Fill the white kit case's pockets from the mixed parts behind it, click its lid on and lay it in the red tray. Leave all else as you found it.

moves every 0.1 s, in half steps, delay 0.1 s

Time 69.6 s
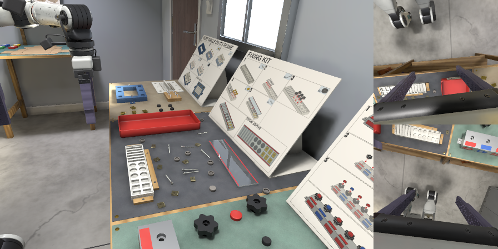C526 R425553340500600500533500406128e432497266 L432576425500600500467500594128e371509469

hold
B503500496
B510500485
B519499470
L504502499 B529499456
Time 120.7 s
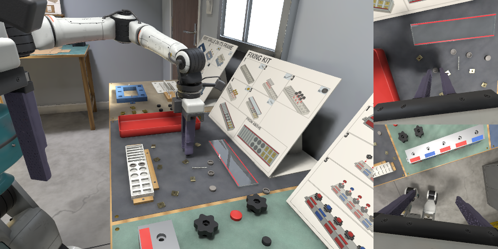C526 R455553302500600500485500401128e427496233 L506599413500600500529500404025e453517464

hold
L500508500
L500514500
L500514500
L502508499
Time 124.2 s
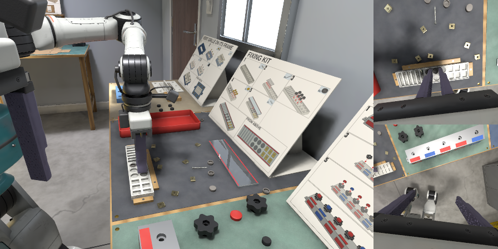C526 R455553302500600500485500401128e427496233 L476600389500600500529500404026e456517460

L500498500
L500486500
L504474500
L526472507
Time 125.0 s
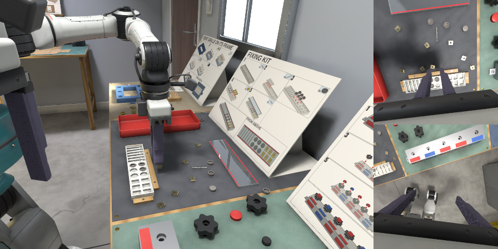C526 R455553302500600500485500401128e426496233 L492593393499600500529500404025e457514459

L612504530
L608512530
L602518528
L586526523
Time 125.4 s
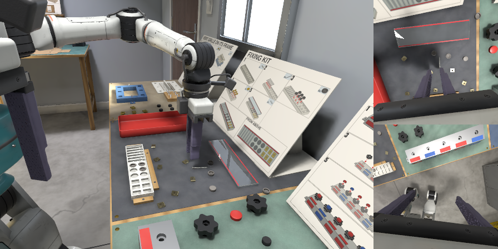C526 R455553302500600500485500401128e427496233 L515595399499600500529500404025e463516451

L565530518
L536520510
hold
hold
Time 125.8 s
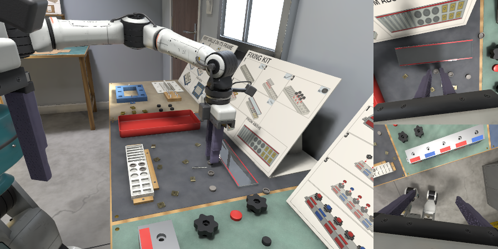C526 R455553302500600500485500401128e427496233 L524599402499600500529500404025e466519447

hold
L500510500
L500518500
L500516500
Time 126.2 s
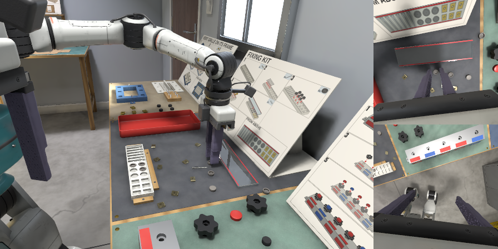C526 R455553302500600500485500401128e427496233 L524600402500600500529500404025e466519447

L500510500
L500506500
hold
hold
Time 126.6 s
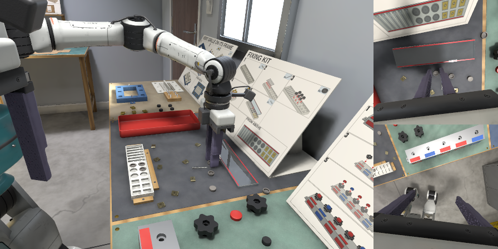C526 R455553302500600500485500401128e427496233 L524602402500600500529500404025e466520446

L499500498500500500487
hold
hold
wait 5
L501500502500500500493
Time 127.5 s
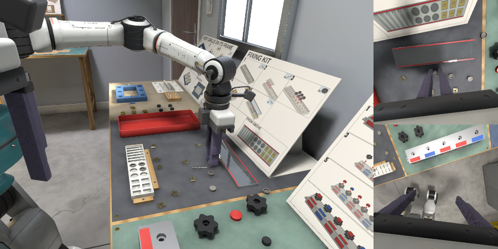C526 R455553302500600500485500401128e426496233 L524602402500600500529500404017e466520446

hold
L500498500
L498488501500500500504
L496474500
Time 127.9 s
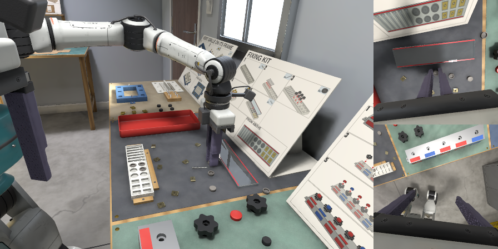C526 R455553302500600500485500401128e426496233 L524601402500600500529500404016e466520447

L478470493
L456472487
L435476482e478478532
L421480478
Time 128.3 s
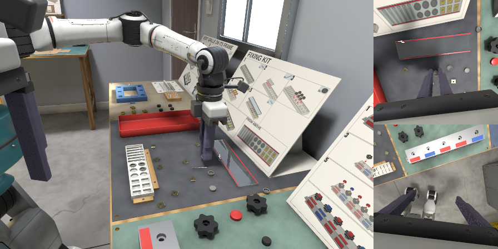C526 R455553302500600500485500401128e426497233 L515595399501600500529500404016e462516452

L407488475
L399492472
L397496471
L398502472
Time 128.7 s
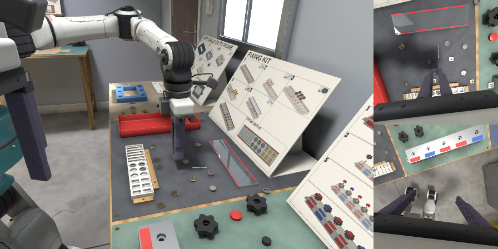C526 R455553302500600500485500401128e426497233 L494593394501600500529500404016e457514458

L405510474
L414514475
L428520480e500502500
L446522486
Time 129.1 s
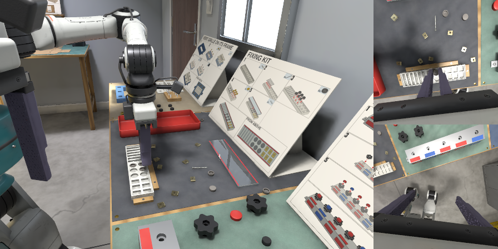C526 R455553302500600500485500401128e426497233 L475596389500600501529500404016e456515460

L469514492
hold
hold
hold
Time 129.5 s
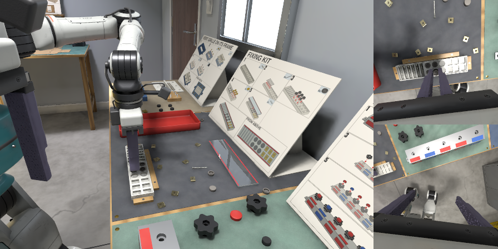C526 R455553302500600500485500401128e426497233 L471597388500600500529500404016e456516460

L500506500
L500512500
L500512500
L502508499500500500510
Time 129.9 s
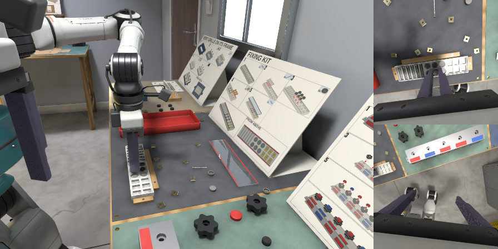C526 R455553302500600500485500401128e426497233 L471599388500600500529500404016e456516460

L502504499499500498509
hold
hold
L500498500
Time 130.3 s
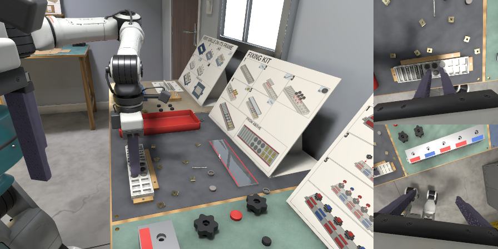C526 R455553302500600500485500401128e426497233 L471600388501600500529500404026e456517460

L500486500
L504474499
L526470501
L555474503
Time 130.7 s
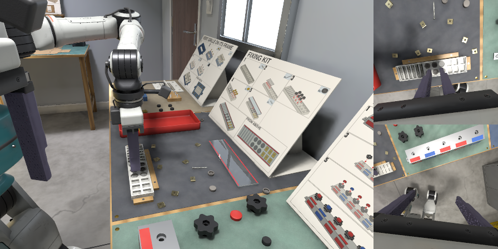C526 R455553302500600500485500401128e426497233 L474595388501600500529500404025e456515460

L582482503
L599490503e521492475
L612500502e530496461
L618506502500500500500e531502458
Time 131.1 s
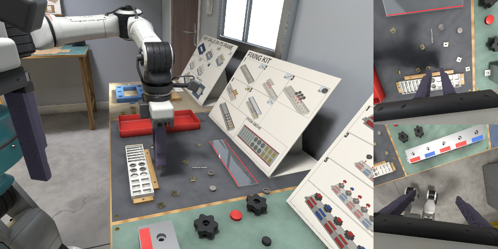C526 R455553302500600500485500401128e427496233 L495593388500600500529500404025e461514454

L615514504
L607520505
L589528503
L567530502
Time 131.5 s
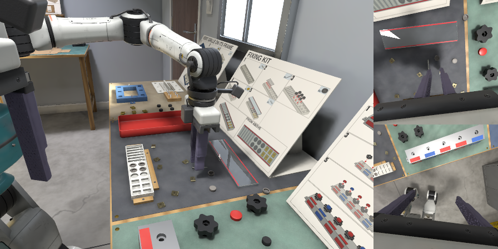C526 R455553302500600500485500401128e427496233 L517597389499600500529500404025e467517443

L537520501
L513508501
hold
L500500500
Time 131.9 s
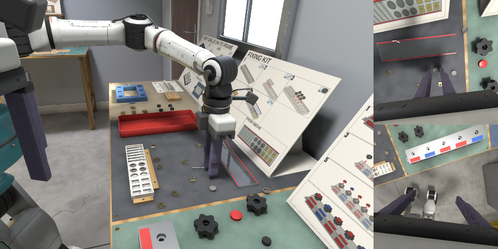C526 R455553302500600500485500401128e427496233 L522599389500600500529500404025e469519440

hold
hold
L500506500
L500512500
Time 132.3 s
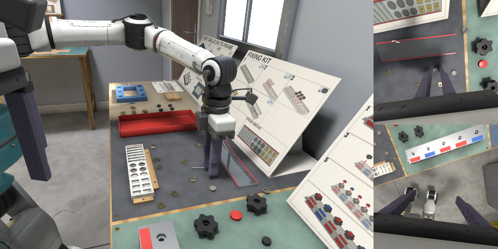C526 R455553302500600500485500401128e427496233 L522600389500600500529500404025e469519440

L499514498
L499510498
L500506500
hold
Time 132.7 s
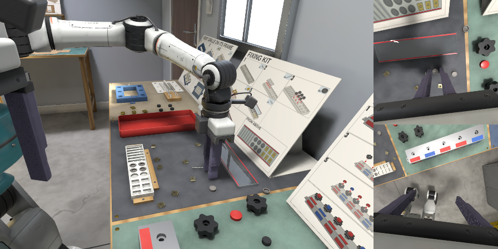C526 R455553302500600500485500401128e427496233 L522602388500600500529500404025e469520440

hold
L500500500500500500487
hold
hold
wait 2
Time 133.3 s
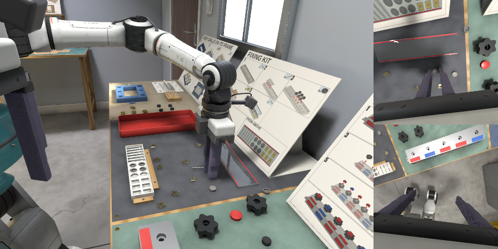C526 R455553302500600500485500401128e427496233 L522602389500600500529500404017e469520440

L500500500500500500493
L500498500
L500486500
L496474500500500500504
L475468497
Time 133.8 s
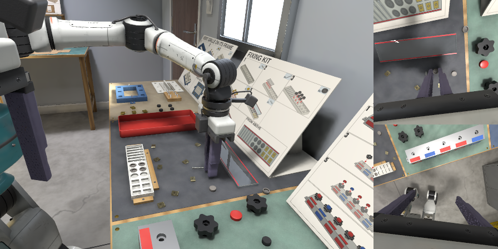C526 R455553302500600500485500401128e427496233 L522599389500600500529500404016e469519440

L453470494
L430476490
L412482488
L401490488e477484536
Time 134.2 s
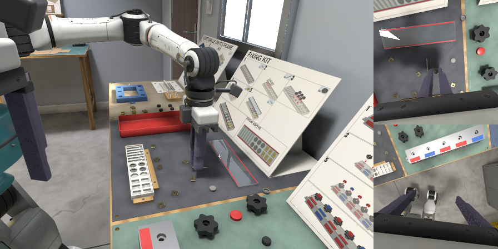C526 R455553302500600500485500401128e427496233 L507594387501600500529500404016e465515448

L395496488
L397504488
L403512487
L421520489
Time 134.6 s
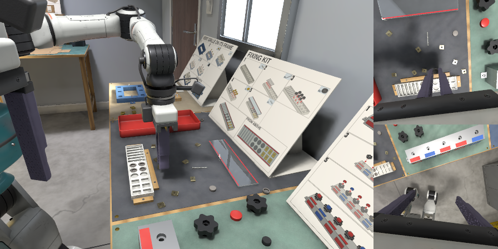C526 R455553302500600500485500401128e427496233 L485594384501600500529500404016e461514454

L440524493
L466516496
hold
hold
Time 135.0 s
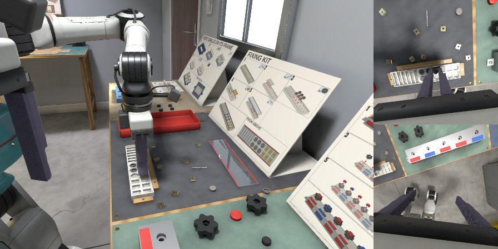C526 R455553302500600500485500401128e427496233 L477597384500600500529500404016e460516455

L500500500
hold
L500506500
L500512500
L500512500
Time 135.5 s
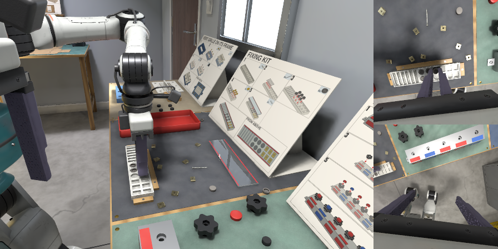C526 R455553302500600500485500401128e427496233 L477599384500600500529500404016e460516455

L500508500500500500510
L500504500500500500508
hold
hold
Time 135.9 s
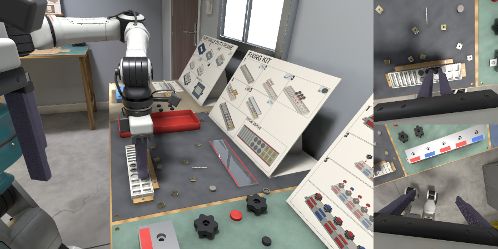C526 R455553302500600500485500401128e427496233 L477600384500600500529500404026e460517455

L502498499
L502486499
L501474504
L508472521
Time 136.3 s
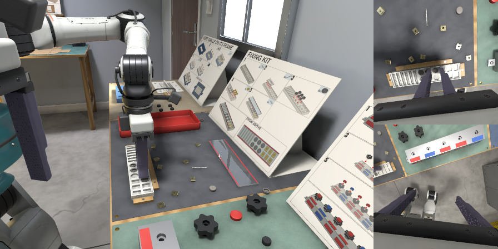C526 R455553302500600500485500401128e427496233 L477597384500600500529500404024e460516456

L517474539
L525476555
L532480567e462490540
L536482578e456492542
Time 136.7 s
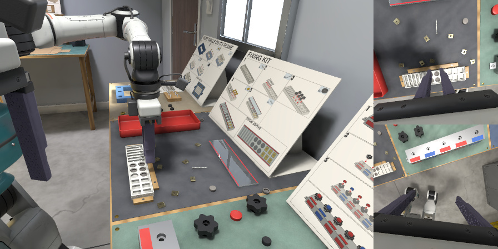C526 R455553302500600500485500401128e427496233 L483592395500600500529500404024e453514463

L540484588e454496541
L544486594
L546488600
L549490606
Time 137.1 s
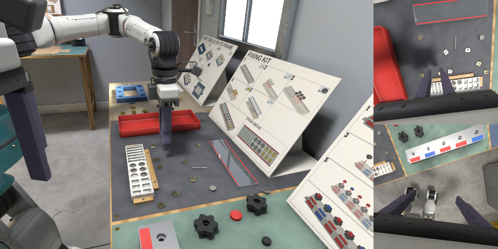C526 R455553302500600500485500401128e426496233 L491589412500600499529500404024e445514470

L550494609
L550496609
L552498609
L549502608e494496502
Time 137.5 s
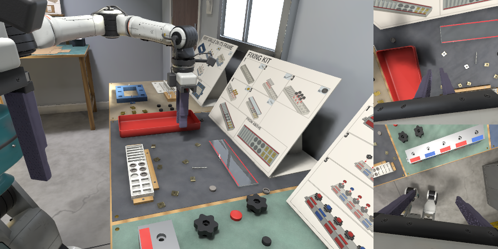C526 R455553302500600500485500401128e426496233 L504587439499600499529499404024e438515475

L548504604
L547506596
L542510589
L537514582
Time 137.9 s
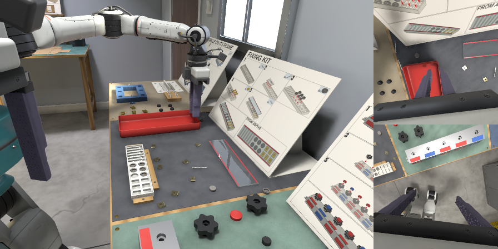C526 R455553302500600500485500401128e426497233 L514589461499600499529499404024e441515474

L536514572
L531518559
L523520543
L513514523
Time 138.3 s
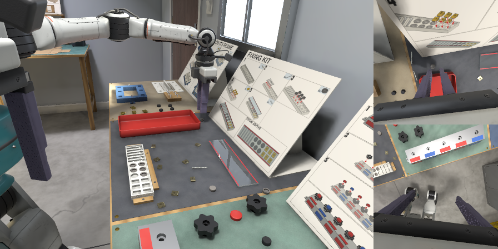C526 R455553302500600500485500401128e426497233 L520592474499600499529499404024e446517470

hold
hold
L500500500
L500502500
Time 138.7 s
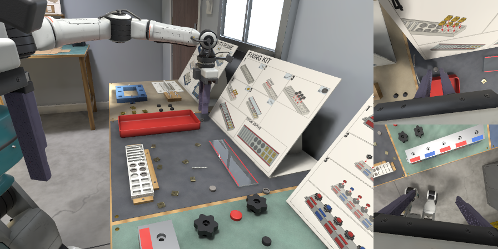C526 R455553302500600500485500401128e426497233 L521593475500600500529500404024e447518469

L500516500
L500532500
L500534500
L500526500
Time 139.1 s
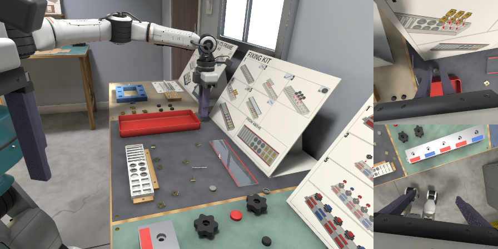C526 R455553302500600500485500401128e426497233 L521598475500600500529500404024e447519469

L500518500
L500514500
L500510500
L500506500500500500487
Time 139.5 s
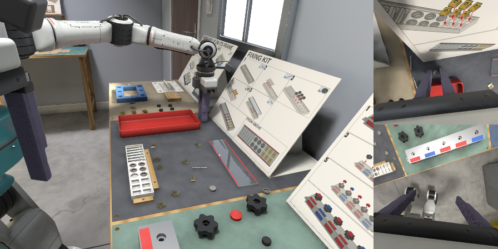C526 R455553302500600500485500401128e426497233 L521602475500600500529500404024e447521469

hold
hold
hold
hold
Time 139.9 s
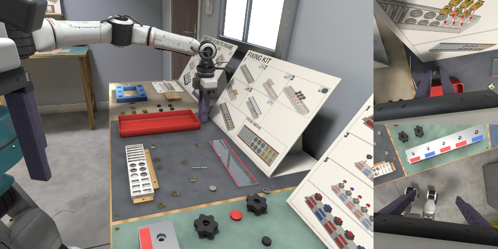C526 R455553302500600500485500401128e426497233 L521602475500600500529500404021e448521469

hold
L500498500
L500480500500500500494
L500460500
L500452500
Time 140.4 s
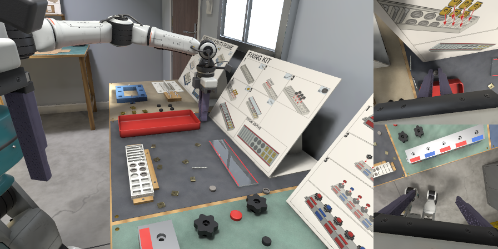C526 R455553302500600500485500401128e426497233 L521599475500600500529500404016e447519469

L499456496500500500500
L490466480
L481476462
L472482444e475488518
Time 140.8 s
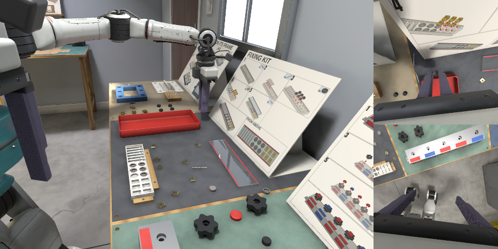C526 R455553302500600500485500401128e426497233 L520590472500600500529500404016e444517472

L466484432e475490518
L459490421e474494516
L455494410e477496513
L452496403
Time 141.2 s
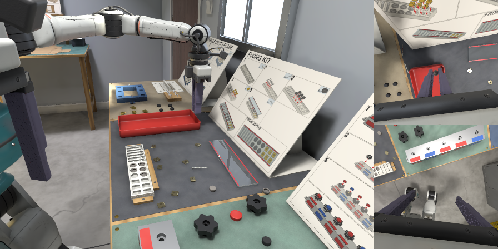C526 R455553302500600500485500401128e426496233 L511588457501600501529500404016e438515475

L448498396
L444502393
L443504389
L444506386
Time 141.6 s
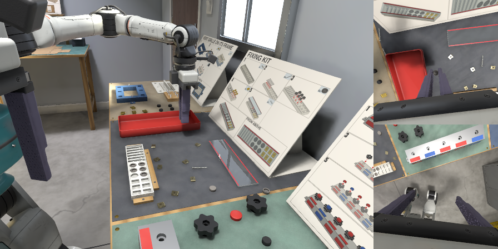C526 R455553302500600500485500401128e427496233 L500587434501600501529501404016e438515476

L445510388e531492480
L446512390e538492475
L449512393e544492468
L451516399
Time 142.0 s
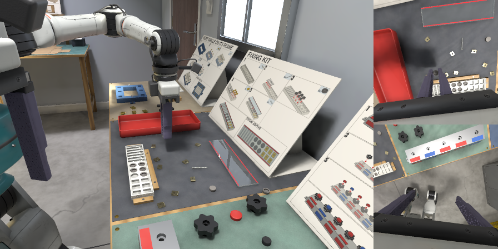C526 R455553302500600500485500401128e427496233 L487589410500600501529501404016e446513470

L454518406
L458520418
L464524428
L470524439
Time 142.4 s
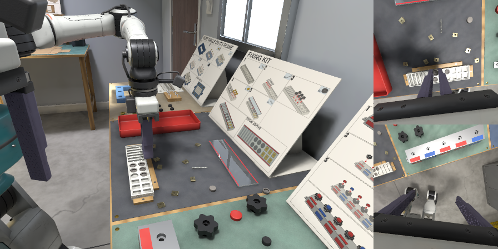C526 R455553302500600500485500401128e427496233 L477593390500600501529501404016e456514460

L476524453
L486514475
L495506493
L500500500
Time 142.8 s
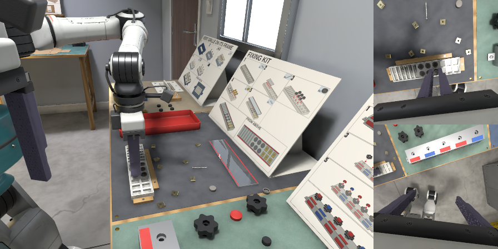C526 R455553302500600500485500401128e427496233 L473597382500600500529500404016e460516455

hold
hold
hold
L500506500
L502512499
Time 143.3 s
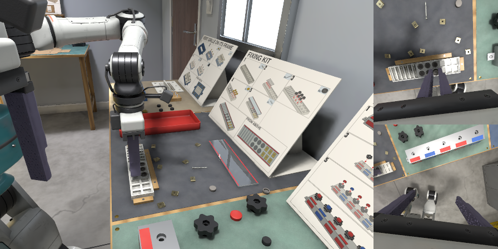C526 R455553302500600500485500401128e427496233 L473598382500600500529500404016e460516455

L502512499
L500508500500500500510
L500504500500500500509
hold
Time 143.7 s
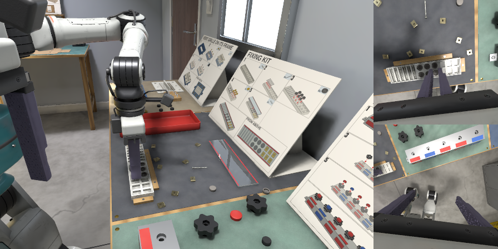C526 R455553302500600500485500401128e426496233 L473600382500600500529500404016e461517455

L500500500
L500498500
L500486500e499484503
L501474504500498500494e495480508
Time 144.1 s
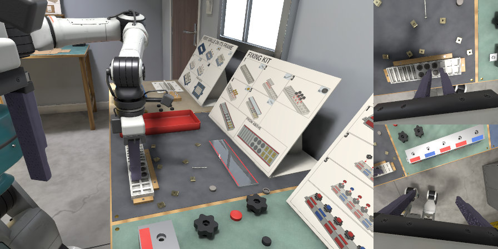C526 R455553302500600500485500401128e427496233 L473599382500600500529500404025e460516455

L512470525500488500500
L526472552500476500500
L538484573500466500500
L544500582500462500500
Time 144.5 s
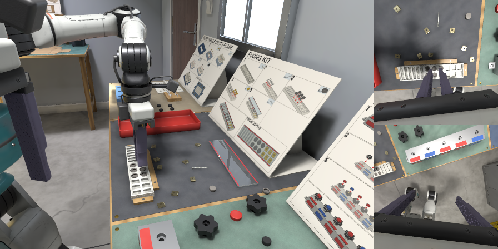C526 R455553302500600500485500401128e427496233 L478593392500600500544500410019e454514463

L541518579500464500500
L532528563502470499500
L518520536502484499500
L506508511
